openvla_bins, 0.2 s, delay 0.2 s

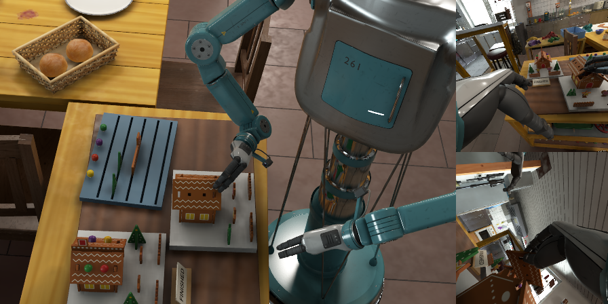R -20 89 1884, -62 77 -15, 13 -9 -99, 1, tips 15 38 124, 21 54 126, 5 54 126. L 176 210 1699, -27 23 94, 92 -23 32, 96, tips 15 12 123, 21 -106 124, 4 -106 125. Base. Camera 1624, 8 -67 -74

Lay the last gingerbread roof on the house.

129 129 132 128 127 127 0 128 128 128 128 128 128 128 128 128 128 128 128 128 128 128 255 128 128 128 128 128 128 128 128 128 128 128 128
